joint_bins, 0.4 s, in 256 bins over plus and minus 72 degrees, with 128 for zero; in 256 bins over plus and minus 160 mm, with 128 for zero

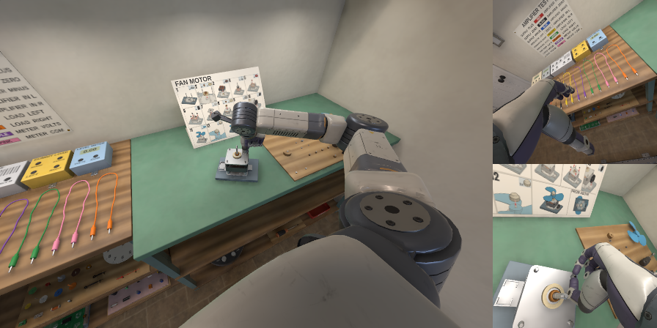R joints 66 63 -67 117 49 -103 106, 509 -342 80, 0 10 -99, 52 -85 -9, 0, tips 17 35 106, 20 56 108, 7 45 63, -10 43 56, -22 42 51. L joints 92 96 -53 126 94 -90 31, 380 400 304, 0 0 -100, -100 0 0, 96, tips 15 12 123, 21 -106 124, 4 -106 125, -13 -107 122, -28 -104 102. Torso joints 617. Base. Camera 114 -47 529, 55 -40 -73, -59 -81 0

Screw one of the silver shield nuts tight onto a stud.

127 135 128 132 128 143 112 8 127 120 131 127 135 131 128 128 128 128 128 128 128 128 128 128 128 128 128 128 128 128 255 128 128 128 128 128 128 128 128 128 128 128 128 128 128 128 128 128 128 128
